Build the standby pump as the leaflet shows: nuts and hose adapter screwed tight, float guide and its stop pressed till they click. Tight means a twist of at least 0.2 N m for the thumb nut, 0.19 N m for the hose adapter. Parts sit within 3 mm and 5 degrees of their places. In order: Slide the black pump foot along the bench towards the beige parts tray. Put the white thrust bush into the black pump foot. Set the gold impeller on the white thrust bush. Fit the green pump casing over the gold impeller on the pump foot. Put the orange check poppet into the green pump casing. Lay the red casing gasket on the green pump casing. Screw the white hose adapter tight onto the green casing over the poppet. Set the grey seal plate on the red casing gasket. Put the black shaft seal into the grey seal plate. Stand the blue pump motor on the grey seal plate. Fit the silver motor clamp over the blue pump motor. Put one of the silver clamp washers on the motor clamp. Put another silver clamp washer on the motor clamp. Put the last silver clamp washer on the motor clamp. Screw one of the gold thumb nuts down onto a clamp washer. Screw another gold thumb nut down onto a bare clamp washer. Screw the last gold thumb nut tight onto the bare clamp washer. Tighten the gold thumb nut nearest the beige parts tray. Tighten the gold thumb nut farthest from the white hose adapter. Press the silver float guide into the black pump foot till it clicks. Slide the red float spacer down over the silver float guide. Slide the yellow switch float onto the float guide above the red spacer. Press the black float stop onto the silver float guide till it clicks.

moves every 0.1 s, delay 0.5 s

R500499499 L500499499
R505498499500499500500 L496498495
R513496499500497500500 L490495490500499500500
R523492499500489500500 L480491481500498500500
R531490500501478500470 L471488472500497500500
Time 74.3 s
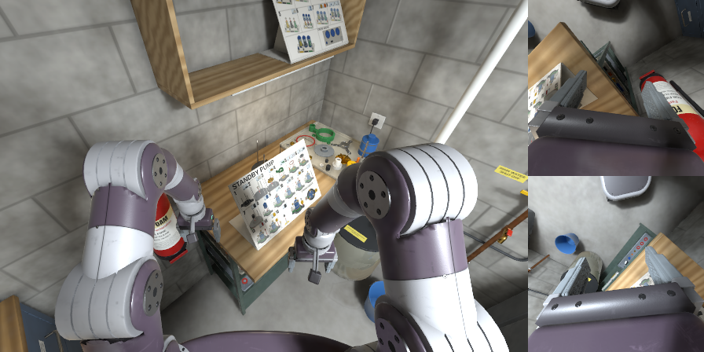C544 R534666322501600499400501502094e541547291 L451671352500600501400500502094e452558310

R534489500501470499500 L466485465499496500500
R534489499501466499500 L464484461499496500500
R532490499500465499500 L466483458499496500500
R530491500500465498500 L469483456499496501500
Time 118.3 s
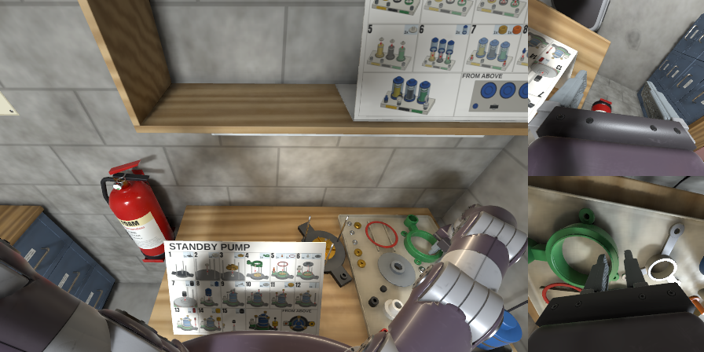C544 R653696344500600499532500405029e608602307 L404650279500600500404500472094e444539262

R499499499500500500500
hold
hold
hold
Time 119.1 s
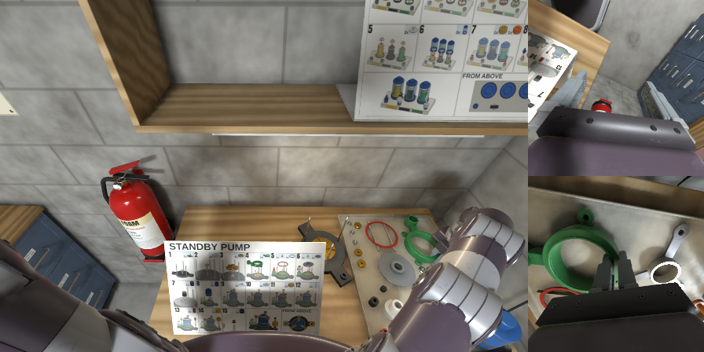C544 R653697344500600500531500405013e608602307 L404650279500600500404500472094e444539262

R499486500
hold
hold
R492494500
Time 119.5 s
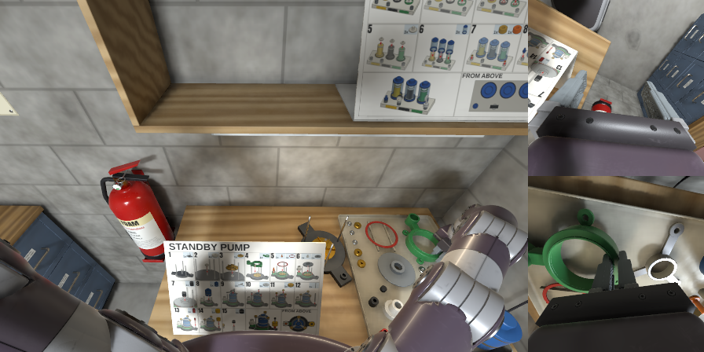C544 R652692344500600500532500405013e607598306 L404650278500600500404500472094e444539262

R482488500
R469481499501498500500
R460475499501496500500
R455470500500494500500
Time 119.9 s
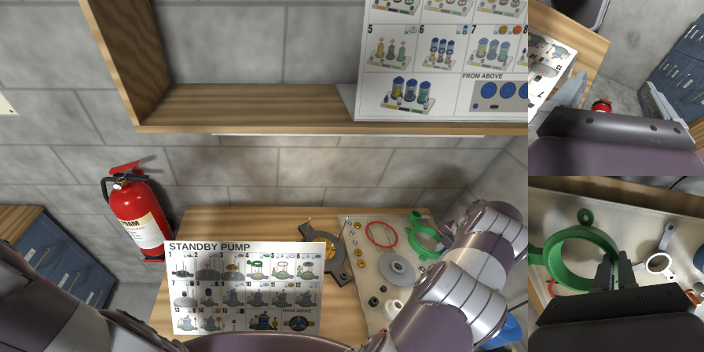C544 R653689344500600499532500405013e607596306 L404650279500600500404500472094e444539262

R454468500500493501500
R455466500500492501500
R455465500500491501500
R456464500500490501500
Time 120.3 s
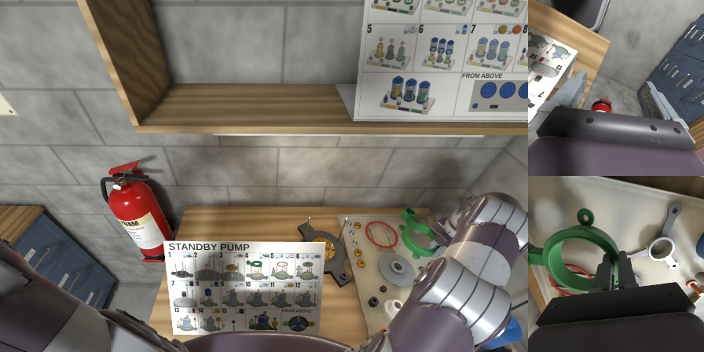C544 R641682344501600500534500406013e600583306 L404650278500600500404500472094e444539262

R456463499501490501500
R456464499501491501500
R454466499500491501500
R451471499500491501500
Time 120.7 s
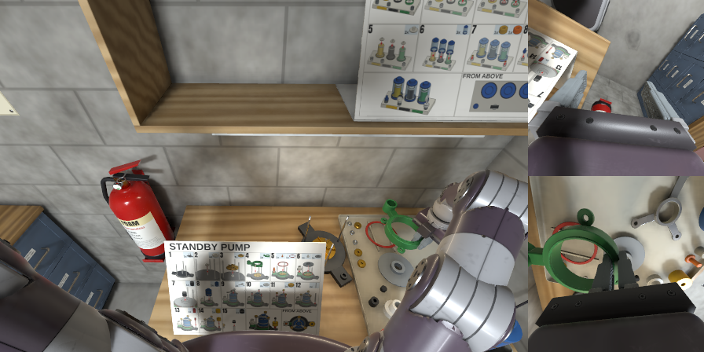C544 R622669345502600500546500411013e587567304 L404650279500600500404500472094e444539262

R449477498500491501500
R447485498500492501500
R445492497500493501500
R447498497501494501500
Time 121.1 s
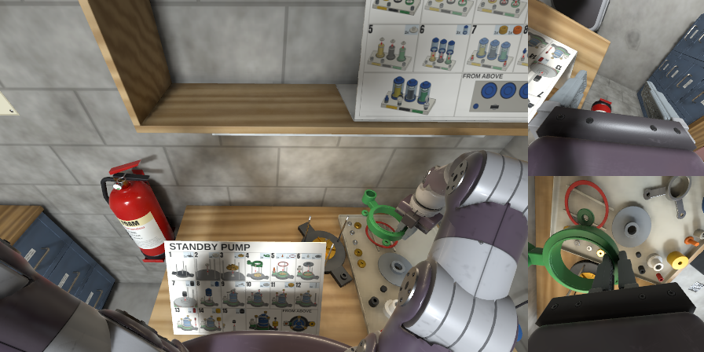C544 R603654345502600501558500419013e574554298 L405650279500600500404500472094e445539262

R452501497501496502500
R464502498500498502500
R477502499
R489501499
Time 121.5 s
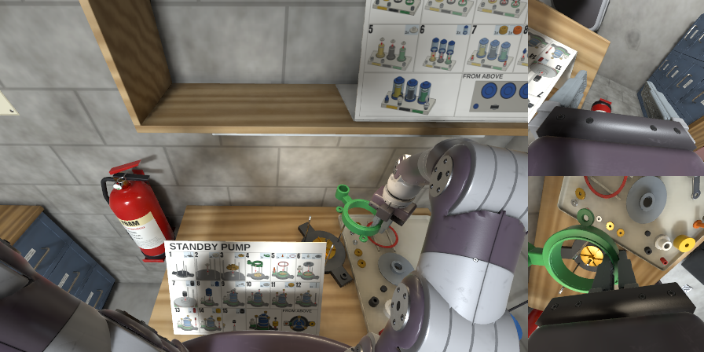C544 R581648344502600501568499426013e561547293 L405650279500600500404500472094e445539262

hold
hold
hold
R500498500
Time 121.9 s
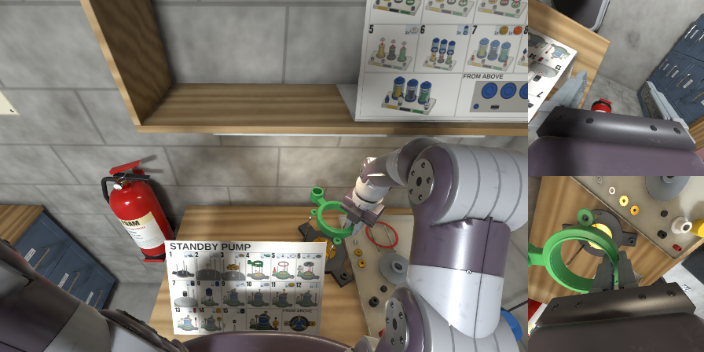C544 R565649344502600501571499429013e555546292 L405650279500600500404500472094e445539262

hold
hold
R500499500
hold
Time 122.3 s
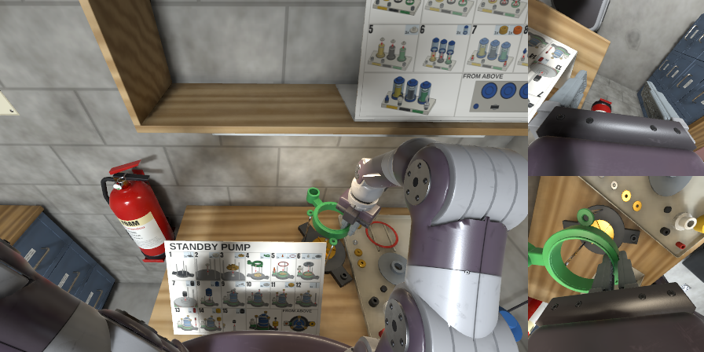C544 R564649344501600501570500429013e555546292 L405650279500600500404500472094e445539262

R500498500501500501500
hold
hold
R503503500
R505507500501499501500
R504505500
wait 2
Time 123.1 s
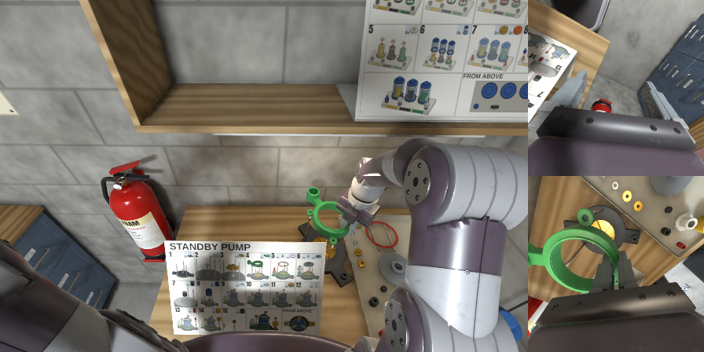C544 R564649344501600501571500429013e555546292 L405650279500600500404500472094e445539262

hold
hold
R500499499
R500501499
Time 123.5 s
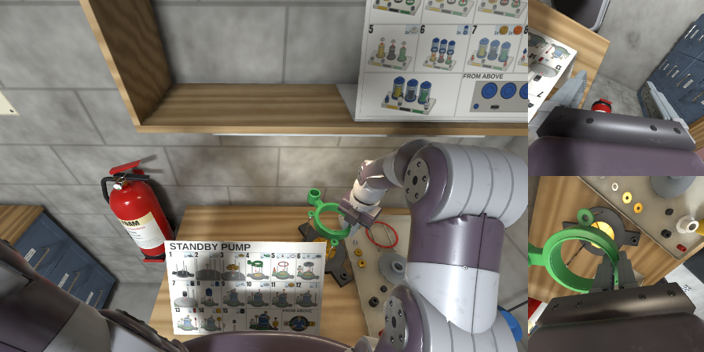C544 R565651344500600501571501430013e556547293 L405650279500600500404500472094e445539262

R499503499
R499504499500499500500
R500504499
R500503500
R500503499
R500502499
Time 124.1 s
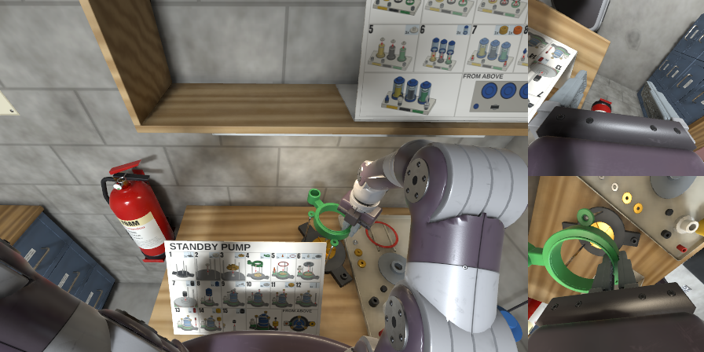C544 R565652344500600501571501430013e556548293 L405650279500600500404500472094e445539262

R500500499501500501500
hold
hold
R500506500
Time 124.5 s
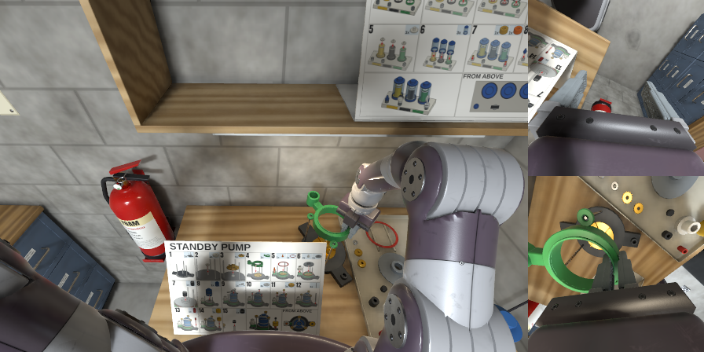C544 R565654344501600501572500430013e556549295 L405650279500600500404500472094e445539262

R500516500
R500527499
R500534500501500500500
R500538499
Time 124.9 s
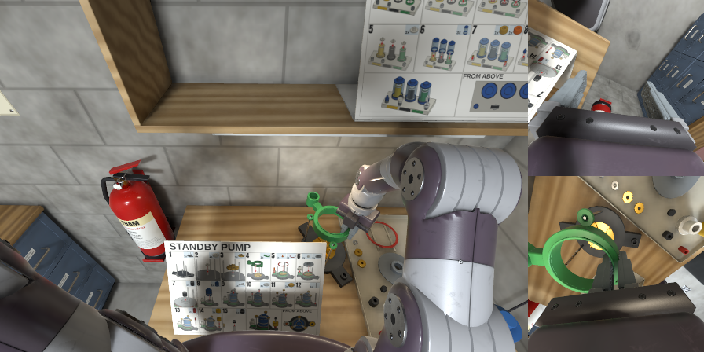C544 R565655344500600501572501430013e556549295 L405650279500600500404500472094e445539262

R500539499
R500538499
R501537499
R501532499
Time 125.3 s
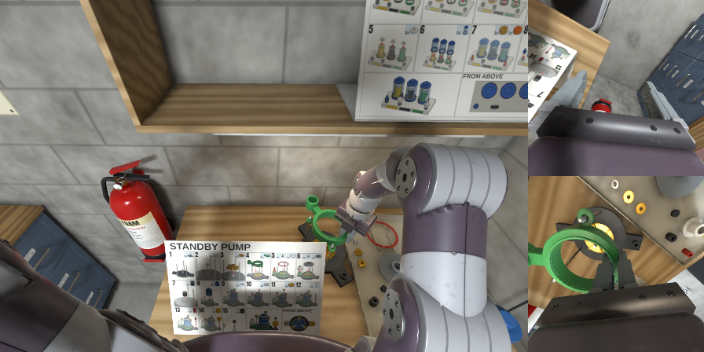C544 R565664344500600501572500430013e557554302 L405650279500600500404500472094e445539262

R500525499
R500517499
R501511499
hold
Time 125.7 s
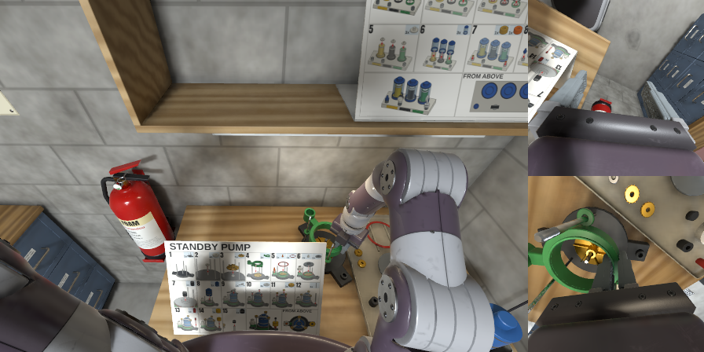C544 R565681344500600501572500430013e559565311 L405650279500600500404500472094e445539262

R500501499
hold
hold
R501499500
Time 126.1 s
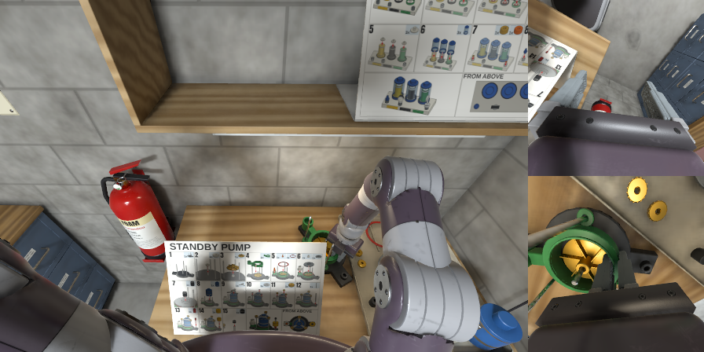C544 R565692344500600501572501430013e560571315 L405650278500600500404500472094e445539262

hold
hold
hold
R501499499
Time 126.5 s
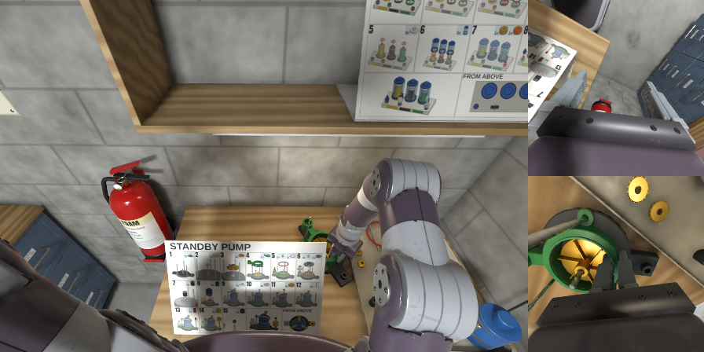C544 R565692344500600501572501430013e560571316 L405650279500600500404500472094e445539262

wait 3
R501499499500500500510
R501499499500500500509
hold
R500500499
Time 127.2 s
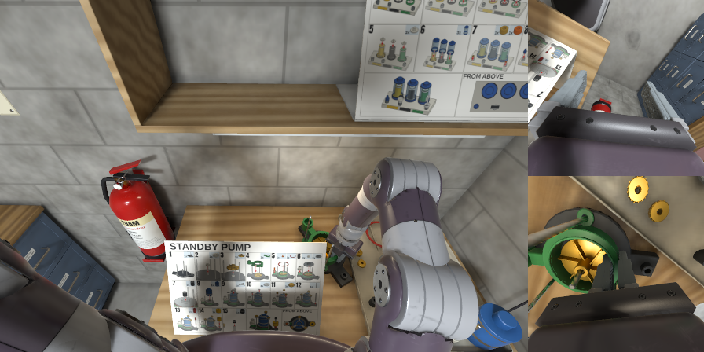C544 R565692344500600501572501430013e560571315 L405650279500600500404500472094e445539262

R500498499
R500492500
R500484500
R500475499
R500469498
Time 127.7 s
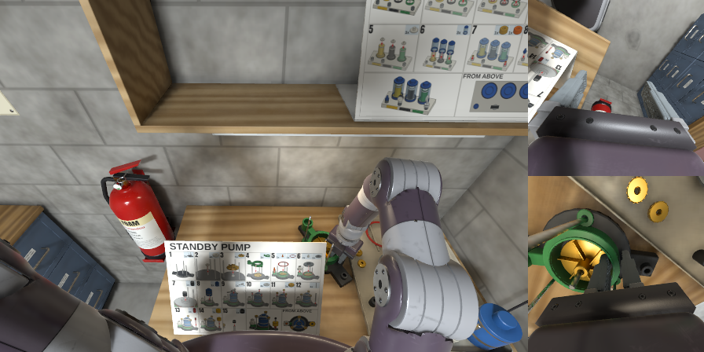C544 R565692344500600501572501430022e560571316 L405650279500600500404500472094e445539262

R500471499
R502479497
R509487493500501500500
R517493488500504500500
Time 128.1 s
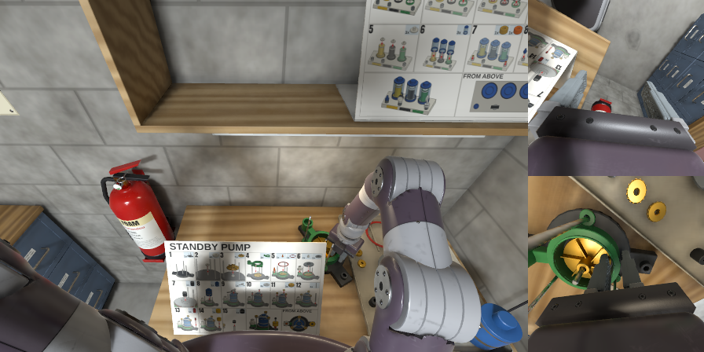C544 R565688344500600501572501430022e559566312 L405650278500600500404500472094e445539262

R527496481499511500500
R535497474499517500500
R539497471500523500500
R541498469499528500500
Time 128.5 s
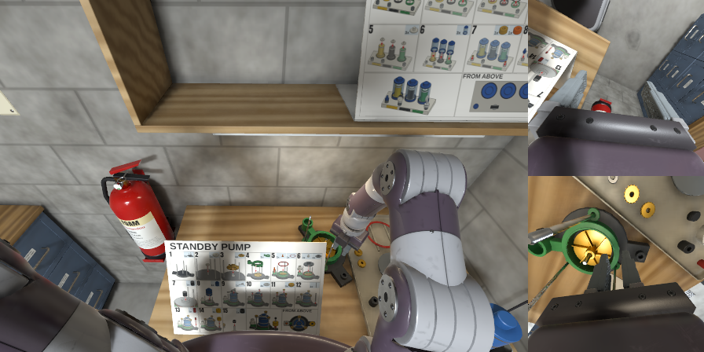C544 R566677343500600502572501430022e559560307 L405650279500600500404500472094e445539262

R542499469499531500500
R543500470499531500500
R544502471499529499500
R543503472499527499500
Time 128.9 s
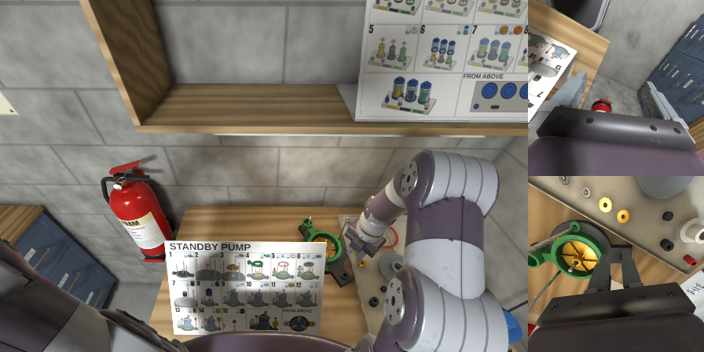C544 R578675334500600501557501418022e567557300 L405650279500600500404500472094e445539262

R540503473499522499500
R535502475499515499500
R525501481499508499500
R516500488
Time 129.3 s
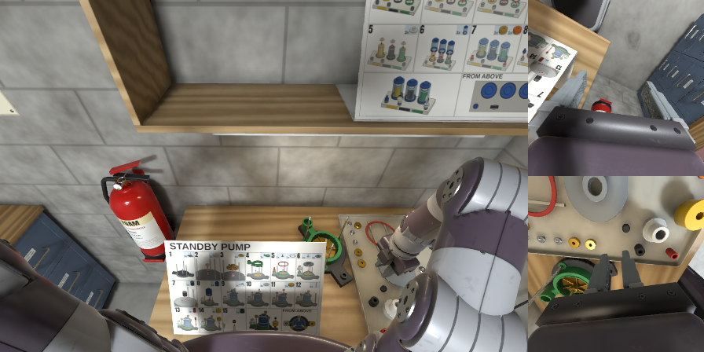C544 R596675322499600501515501401022e578557294 L405650279500600500404500472094e445539262

R507500495
R502499498
R500499500
hold
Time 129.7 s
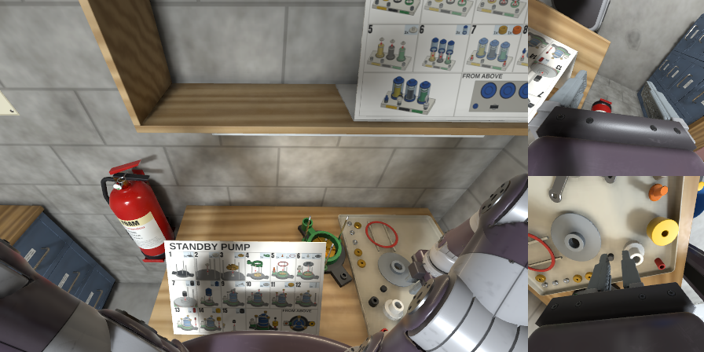C544 R611676311499600501487501401022e586558288 L404650279500600500404500472094e444539262

hold
hold
B496503500
B487510500
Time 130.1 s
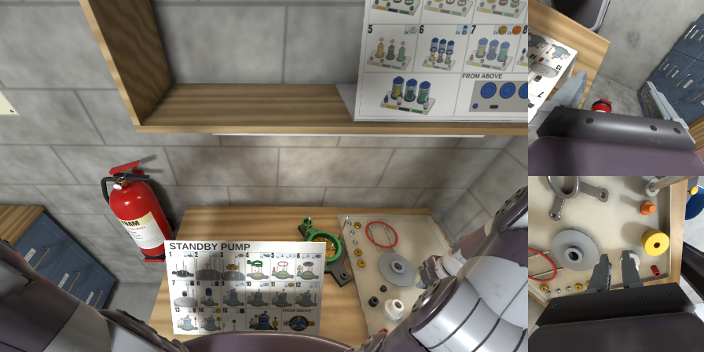C544 R615676309500600500486500401022e587559287 L405650279500600500404500472094e445539262

B478516500
B477517500
B485511500
hold
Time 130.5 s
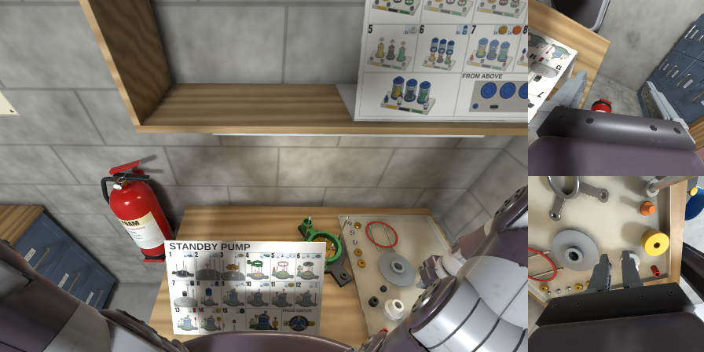C544 R614676309500600500486500401022e587559287 L404650279500600500404500472094e444539262

hold
hold
hold
hold
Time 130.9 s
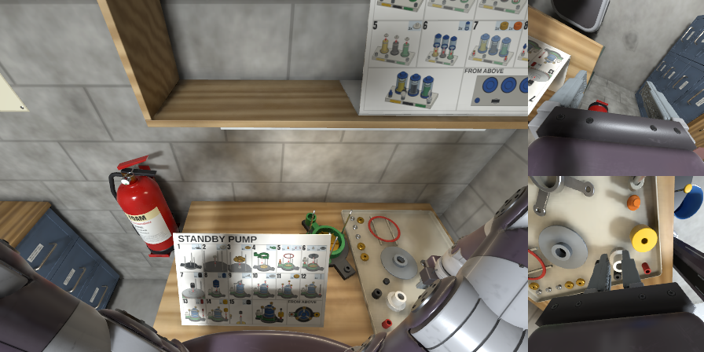C544 R615676309501600500486500401022e588559288 L405650279500600501404500472094e445539263

hold
hold
hold
hold
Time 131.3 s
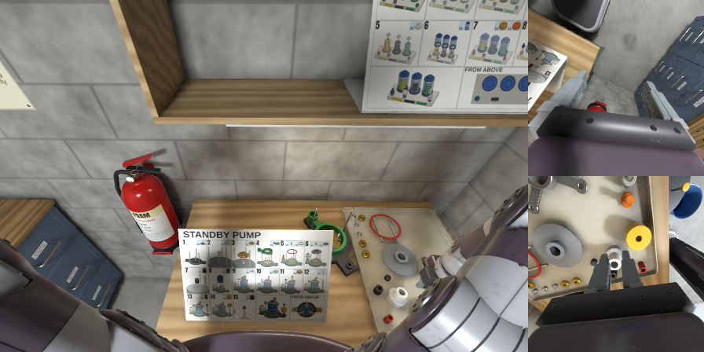C544 R614677308500600500486500401022e586559286 L404650278500600500404499472094e443539261

R501500500
R506502495500502500500
R512505490500505500500
R518507486500510500500
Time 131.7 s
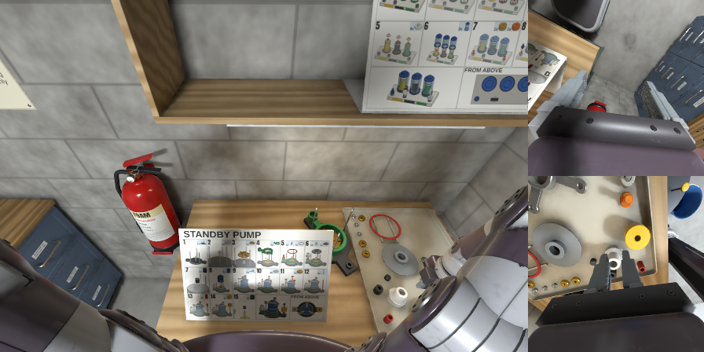C544 R615676309500600500486500401022e588559288 L405650279500600500404500472094e445539263

R521509484500514500500
R523510483500516500500
R522510483500516500500
R519507486500511499500
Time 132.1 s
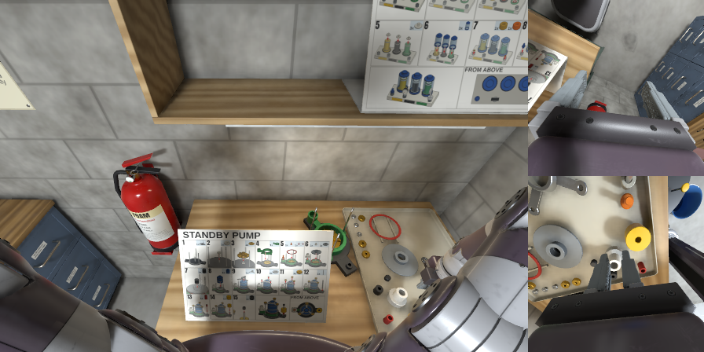C544 R617677307500600500484500401022e590560287 L405650279500600500404500472094e445539262

R514505490500506499500
R507503494
hold
R500499500
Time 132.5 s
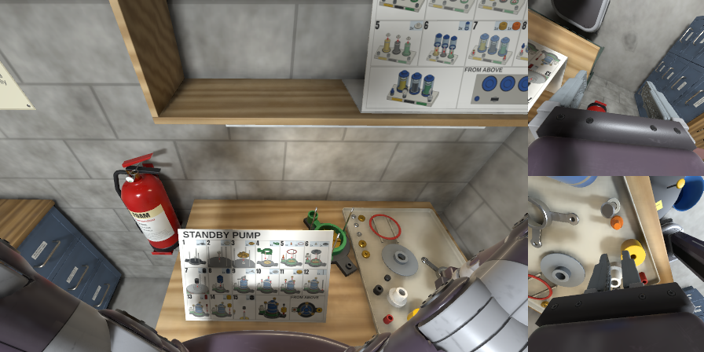C544 R625681301499600500464500407022e597564283 L404650279500600500404500472094e444539262

hold
R499500500
R498505501
R497510502
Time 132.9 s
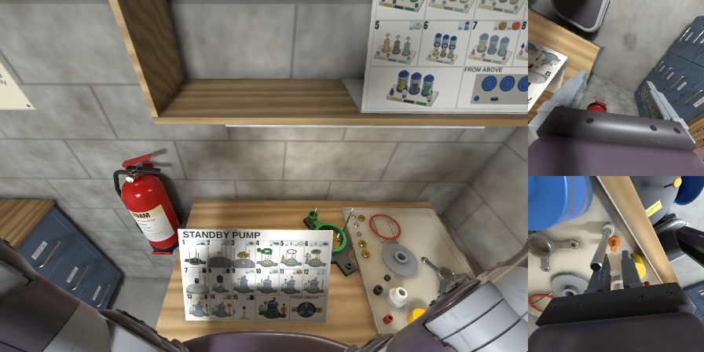C544 R630684297500600500456500410022e600566282 L404650279500600500404500472094e444539262

R498514502
R498517501
R499516500
R500511500
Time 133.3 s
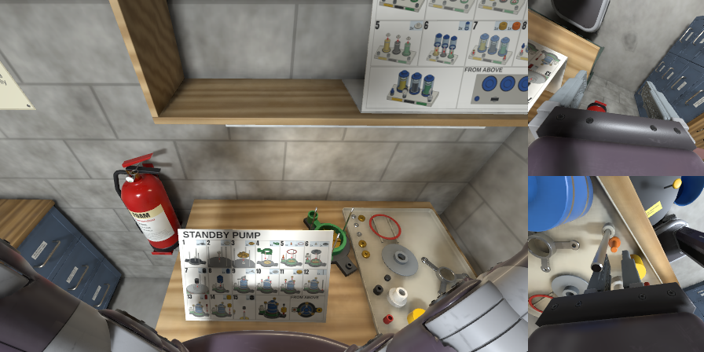C544 R631684297500600500456500410022e600567282 L405650279500600500404500472094e444539262

R499505500
R499501500
hold
R499499499500500500478
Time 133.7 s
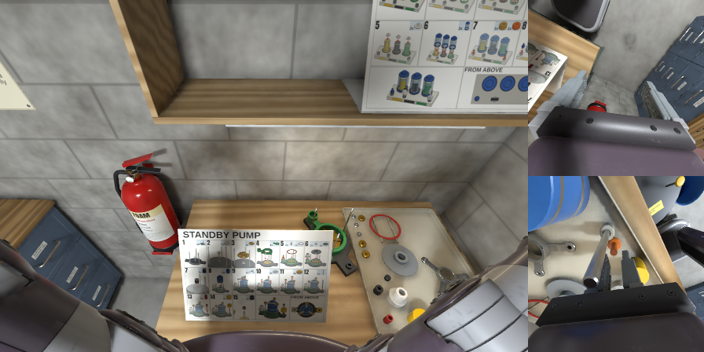C544 R630691298500600500456500410022e603572284 L404650279500600500404500472094e444539262

hold
hold
hold
hold
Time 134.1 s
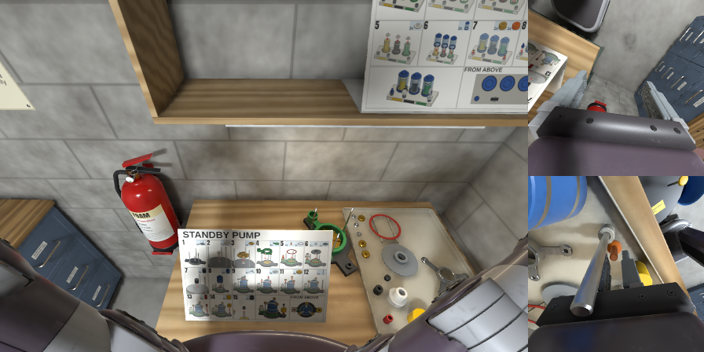C544 R630693298500600500456500410022e603573285 L404650279500600500404500472094e444539262

hold
hold
hold
R499500500
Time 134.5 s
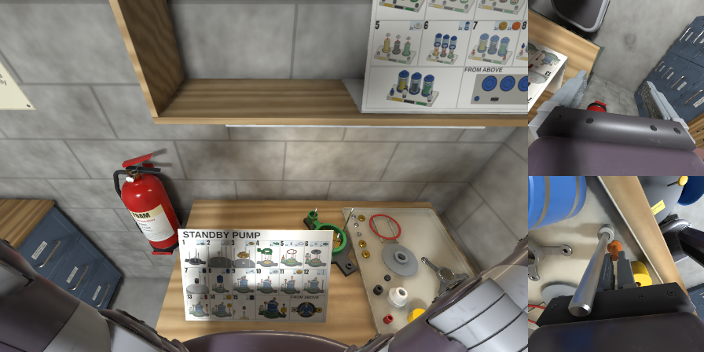C544 R630693298500600500456500410011e603573285 L405650279500600500404500472094e444539262

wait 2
R498494501
R496490504
R491489510
R485490518500501500500
R478489528500502500500
R471488536500503500500
R467488540500504501500
R466487541501504501500
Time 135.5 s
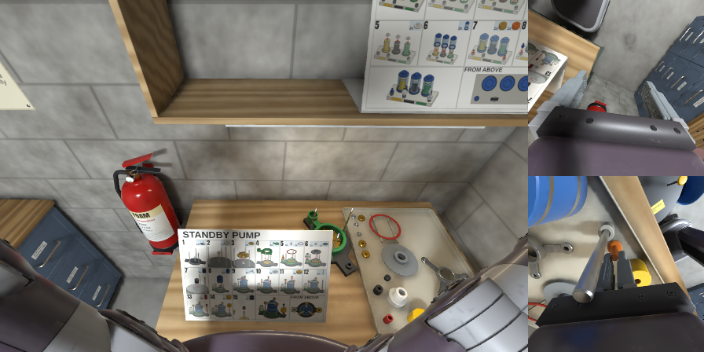C544 R628691299500600500456500410011e601570286 L404650279500600500404500472094e444539262

R465487540501505501500
R465487539501505501500
R465486539501506501500
R464485538501506501500
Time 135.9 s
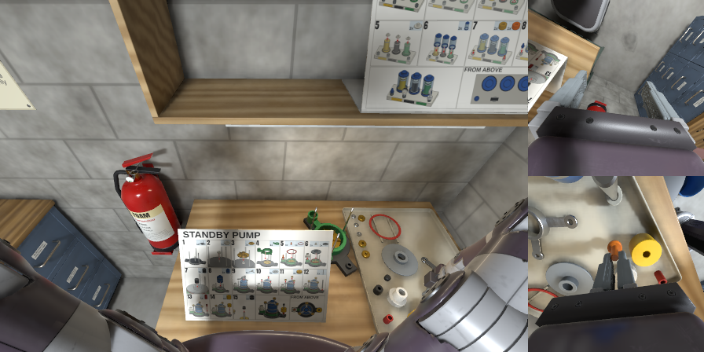C544 R619686312501600499453500412011e592567294 L404650279500600500404500472094e444539262

R463484537500506502500
R463484537500507502500
R462485536501507501500
R462486536501506501500
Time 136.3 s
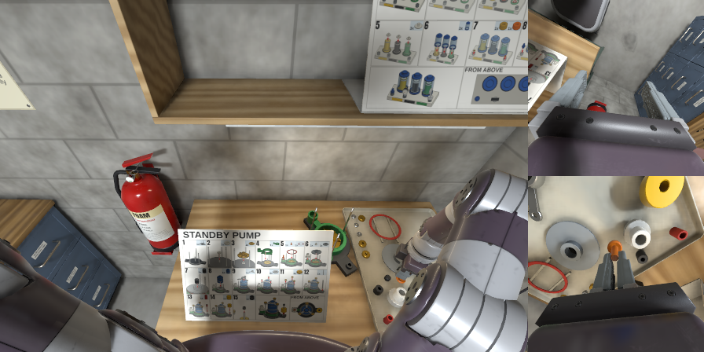C544 R604681329501600499447500415011e580564302 L405650279500600500404500472094e445539262

R461488536500506501500
R461491536500506501500
R461496536501506501500
R461500537501505501500
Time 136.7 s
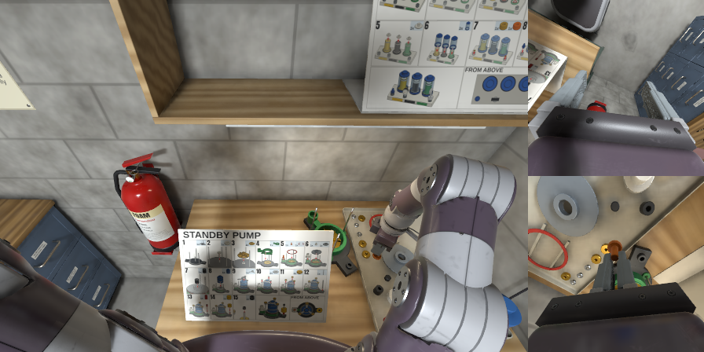C544 R589674345501600499438500421011e570562307 L405650279500600500404500472094e445539262

R462504538501504501500
R463508537501504501500
R466512534501503501500
R470513531501502501500
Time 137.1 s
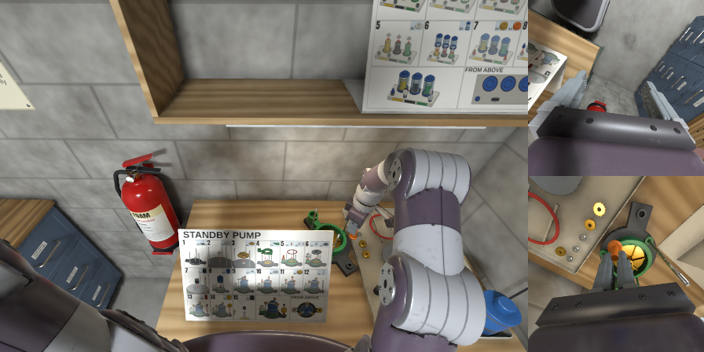C544 R573670361501600499432500427011e560565314 L405650279500600500404500472094e445539262

R478510523
R486507514
R494503506
R498501501
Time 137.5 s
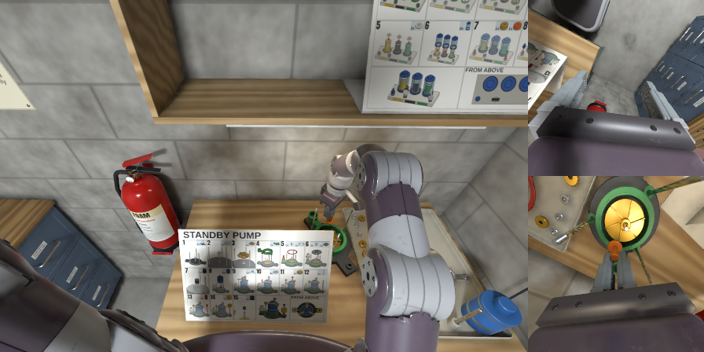C544 R557673377501600499427500432011e552576324 L405650278500600500404500472094e445539262

hold
hold
hold
hold
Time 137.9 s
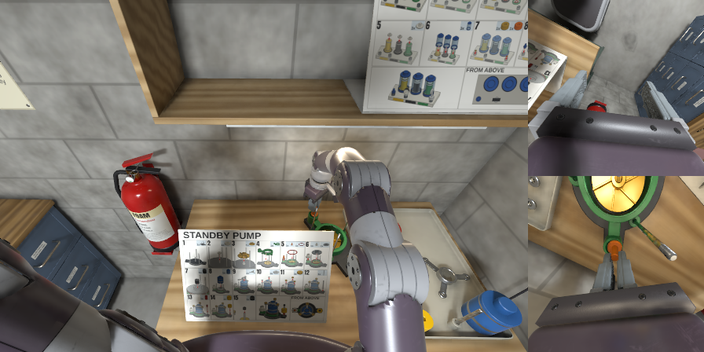C544 R549677386500600499426500433011e548583328 L405650278500600500404500472094e445539262

R501499499
R502498498
hold
R501499499
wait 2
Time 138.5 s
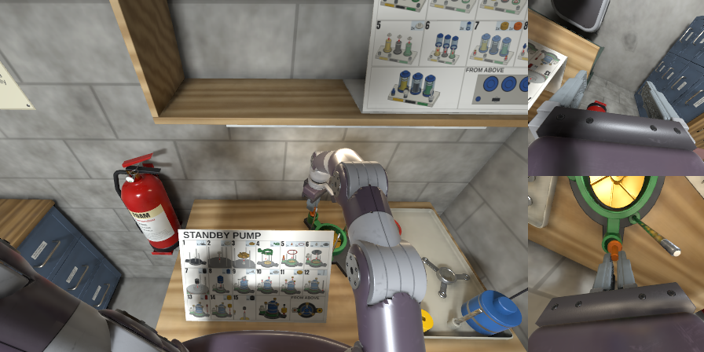C544 R548677387500600500426500433011e548583328 L405650278500600500404500472094e445539262

R502500501
R503501502
R503501502
hold
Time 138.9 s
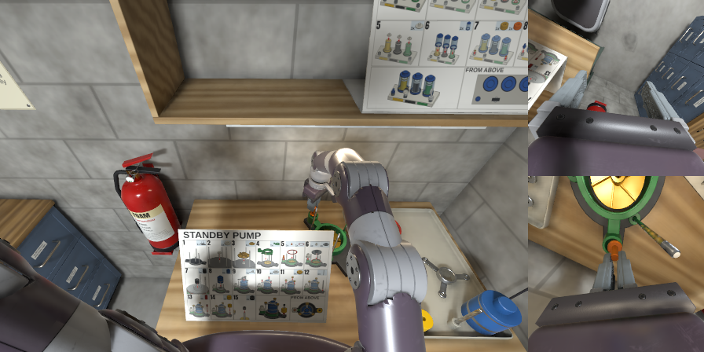C544 R549677387500600500426500433011e549583328 L405650278500600500404500472094e445539262

hold
hold
hold
R500501499
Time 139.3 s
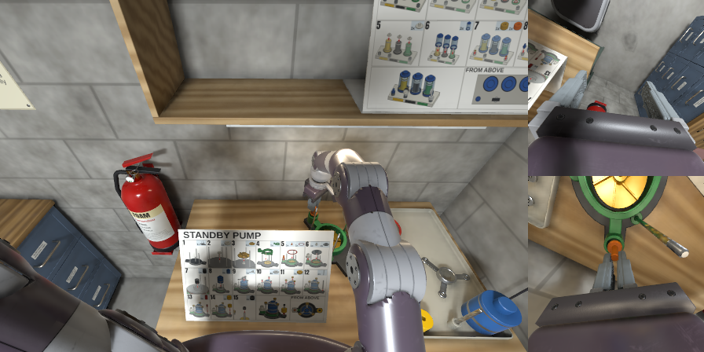C544 R550678387500600499426500433011e549584329 L405650278500600500404500472094e445539262

R500504499
R500505498
R500505498
R500504499
R500504499
R501505499
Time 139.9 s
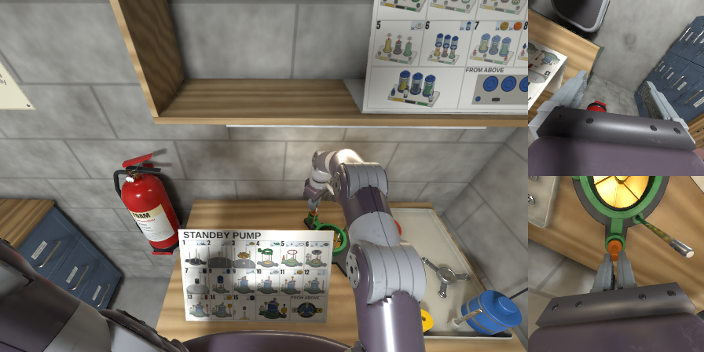C544 R550678388500600500426500433011e549585329 L405650278500600500404500472094e445539262

R501505499
R500505499
R500505499
R501505499
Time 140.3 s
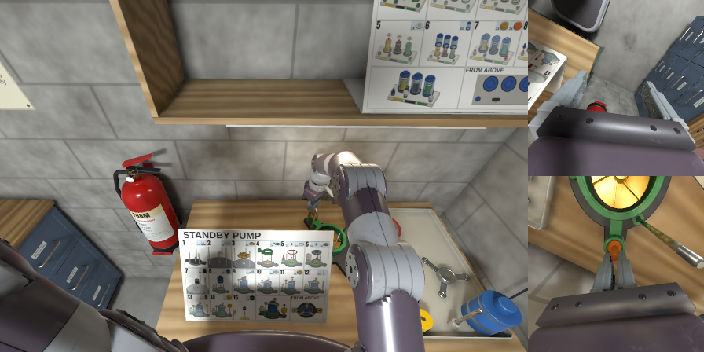C544 R549681387500600499426500433011e549586329 L405650278500600500404500472094e445539262

R501505499
R500505499
R500503499
hold
